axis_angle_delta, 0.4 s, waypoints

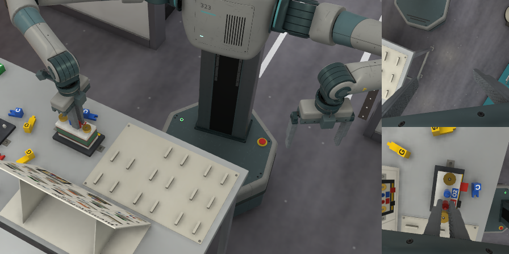R 516 -349 952, 1 0 -100, -99 17 -1, 14. L 447 361 1092, 0 0 -100, -39 92 0, 128. Base. Camera 1325 264 2279, -56 -17 -81, -31 95 2

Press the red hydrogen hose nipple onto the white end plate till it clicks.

right position: 0.0 0.1 -2.9; rotation: 0.63 0.78 0.02 0.7; gripper: 0.7
left position: 0.2 0.0 0.0; rotation: 0.30 0.95 -0.05 0.1
base: 0.1 0.0 0.0
